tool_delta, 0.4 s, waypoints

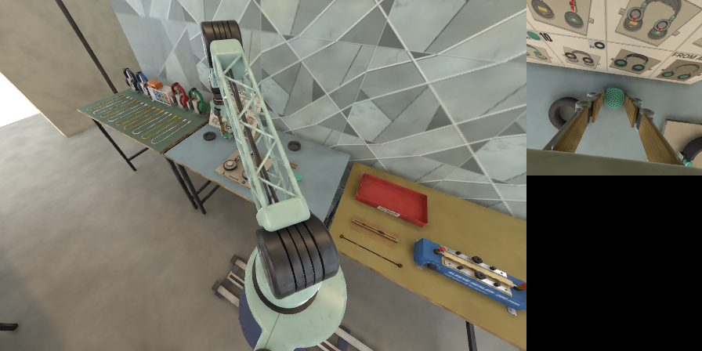R -264 756 1064, 0 100 0, 86 0 -52, 52. Base. Camera 792, 0 75 66, 100 0 0

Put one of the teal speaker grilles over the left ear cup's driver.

R457539456500500499497 B499500500
